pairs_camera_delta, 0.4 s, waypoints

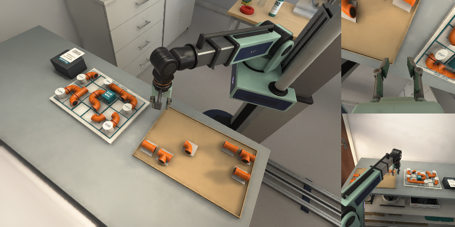R -43 -35 727, -10 55 83, -99 -12 -4, 46. Base. Camera 711, 10 -55 -83

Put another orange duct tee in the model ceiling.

position x=+142 y=+61 z=-27 rotation rx=+2.0 ry=-12.8 rz=-19.5 | base forward=+0 left=+0 turn_left=+0.0
